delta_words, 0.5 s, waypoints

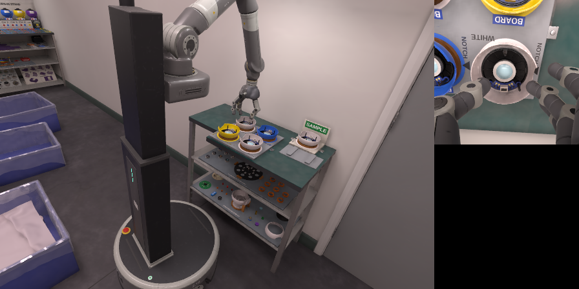R 225 574 1289, 0 100 -1, -77 1 64, 52, tips 0 -36 177, 30 67 179, 0 40 179, -30 66 179. Base. Camera 674, 5 53 85, 100 -9 0

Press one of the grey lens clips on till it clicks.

R right 0 close 37t500515499i500519499m500478499r500517500 B500500500
